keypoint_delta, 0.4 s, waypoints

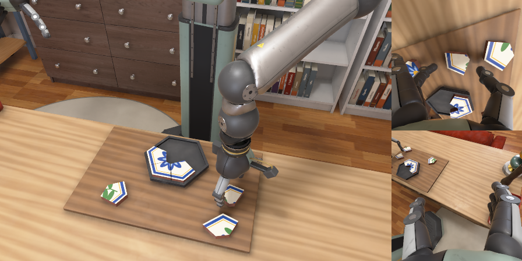R -487 423 797, 20 64 -74, -97 0 -26, 126, tips 0 -75 145, 23 74 147, 0 74 147, -23 74 147. L 86 637 456, 2 100 4, -57 5 -82, 78, tips 0 49 145, 23 -101 131, 0 -47 147, -23 -101 131. Base. Camera 693, 0 70 71, 100 0 0

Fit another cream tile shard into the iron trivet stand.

R500500500i500500500m500500500r500500500 L500505501503499503498499495t500498500i500498498m500501500r500498498 B500500500
